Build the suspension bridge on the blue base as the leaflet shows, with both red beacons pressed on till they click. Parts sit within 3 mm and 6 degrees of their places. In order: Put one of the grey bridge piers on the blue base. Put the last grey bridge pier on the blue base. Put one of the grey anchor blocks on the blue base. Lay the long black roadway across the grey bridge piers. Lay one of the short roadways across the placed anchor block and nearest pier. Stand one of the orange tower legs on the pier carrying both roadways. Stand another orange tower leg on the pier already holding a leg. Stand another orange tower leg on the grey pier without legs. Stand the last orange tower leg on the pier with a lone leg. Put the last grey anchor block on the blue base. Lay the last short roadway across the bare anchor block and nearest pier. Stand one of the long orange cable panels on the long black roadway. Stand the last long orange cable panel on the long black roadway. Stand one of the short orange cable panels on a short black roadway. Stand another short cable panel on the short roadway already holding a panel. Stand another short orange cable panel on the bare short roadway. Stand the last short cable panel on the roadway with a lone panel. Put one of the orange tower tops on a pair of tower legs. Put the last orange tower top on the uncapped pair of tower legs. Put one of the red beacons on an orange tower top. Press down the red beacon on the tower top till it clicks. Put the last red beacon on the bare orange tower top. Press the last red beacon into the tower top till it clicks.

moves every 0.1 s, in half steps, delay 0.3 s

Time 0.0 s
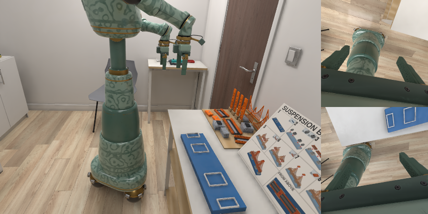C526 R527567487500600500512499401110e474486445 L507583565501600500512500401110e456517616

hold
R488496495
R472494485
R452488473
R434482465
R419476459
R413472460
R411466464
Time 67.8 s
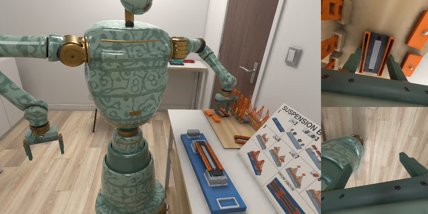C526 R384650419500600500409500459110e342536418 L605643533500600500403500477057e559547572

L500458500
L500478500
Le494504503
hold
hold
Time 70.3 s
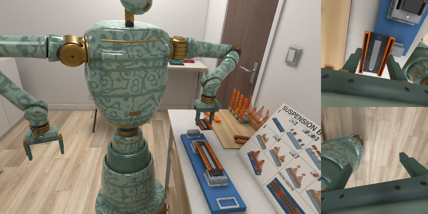C526 R383650419500600500409500459110e342536418 L556628461500600501401500485057e599549511

L492518491
hold
hold
hold
hold
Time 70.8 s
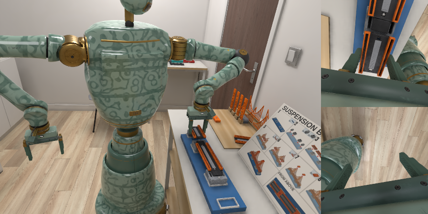C526 R383650419500600500409500459110e342536418 L550632451500600500401500486057e599550497

hold
L502504502
L503508504498500500500
L502510502
L500508502
L498506500
L498506500
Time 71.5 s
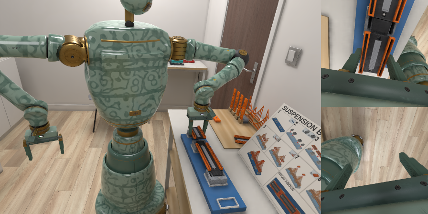C526 R383650419500600500409500459110e342536418 L550633452500600499401500486057e599551498

L500506500
L500506502
L500506502
L500506500
hold
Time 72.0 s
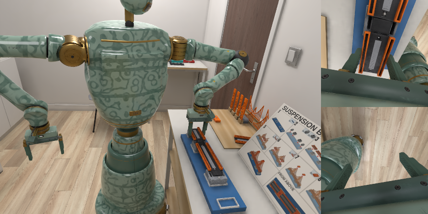C526 R383650419500600500409500459110e342536418 L550635451500600499401500486057e599552497

L500502500500500500497
L500500500
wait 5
L500500500500500500511
hold
hold
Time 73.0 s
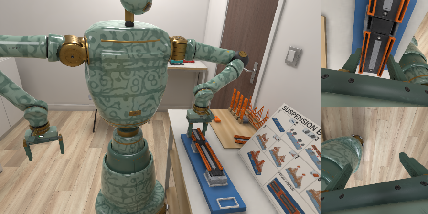C526 R383650419500600500409500459110e342536418 L550636451500600499401500486057e599552497

hold
L500486502
L500464502
L515452518
L538454547
L562462569500502500500
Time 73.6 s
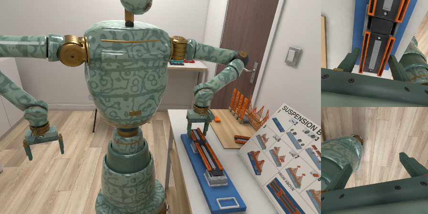C526 R383650419500600500409500459110e342536418 L550634452500600499401500486068e599551498

L579468576
L586472581502502500460
L581474590502502500460
L570474596502502498464e424498646
L559472600
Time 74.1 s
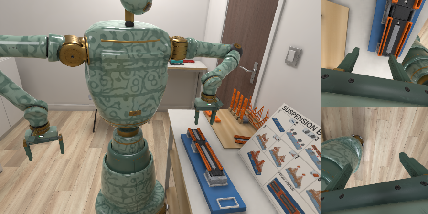C526 R383650419500600500409500459110e342536418 L563624465500600498401499487068e595546531

L557472600
L563474599502502500500e407496592
L568474594e414500572
L571474592502502500500e426498556
L571474592e440496540
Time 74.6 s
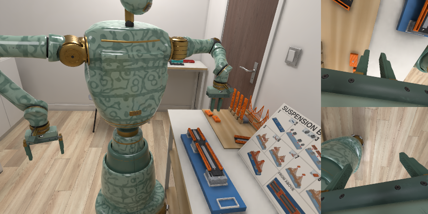C526 R383650419500600500409500459110e342536418 L580617490500600499401500488024e572545563

L571472592502502500500e452500528
L571472592e459502523
L571474590e474502512
L571474590502502498500e481502509
L571474590e492502503
